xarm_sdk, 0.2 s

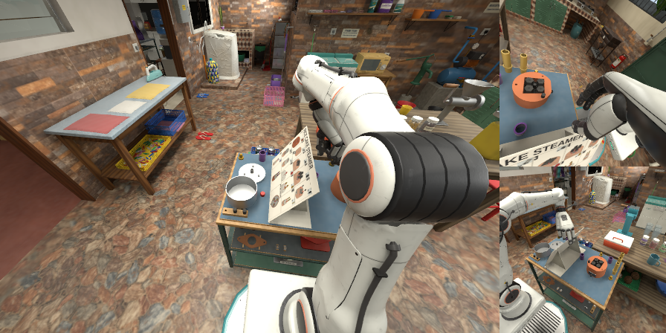R 529 -68 318, 4 -3 -100, -61 -79 0, 38, tips 22 36 177, 34 96 178, 9 96 178, -14 57 94, -30 55 85. Base. Camera 22 167 730, 70 9 -71, 13 -99 0
arm.set_servo_cartesian([528.5, -68.3, 318.4, -179.8, -2.8, -37.7])
arm.set_gripper_position(240)
arm.move_thumb(21.6, 36.4, 176.8)
arm.move_index(34.1, 96.2, 178.2)
arm.move_middle(9.0, 96.0, 177.7)
arm.move_ring(-13.8, 57.0, 93.9)
arm.move_little(-30.1, 55.2, 84.7)
base.move(0.0, 0.0, 0.0)

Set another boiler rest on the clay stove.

arm.set_servo_cartesian([511.6, -15.9, 321.8, -181.0, -3.0, -29.2])
arm.move_thumb(21.8, 36.5, 176.8)
arm.move_index(34.1, 96.8, 178.2)
arm.move_middle(9.0, 96.1, 177.7)
arm.move_ring(-13.9, 57.0, 93.8)
arm.move_little(-30.4, 55.3, 84.3)
base.move(0.0, 0.1, 0.0)
